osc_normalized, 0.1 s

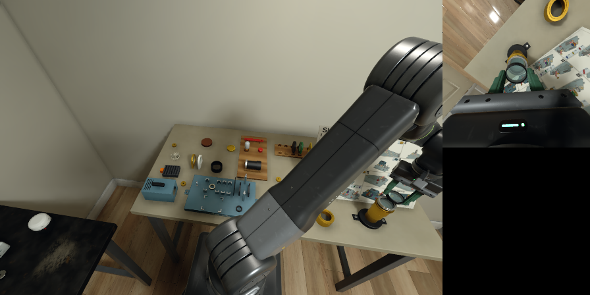R 361 -499 173, -1 0 -100, 57 82 -1, 46. Base. Camera -88 11 751, 70 12 -70, 17 -99 0

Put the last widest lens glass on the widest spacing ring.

[0.000, 0.000, 0.000, 0.000, 0.000, 0.000, 0.34, 0.000, 0.000, 0.000]
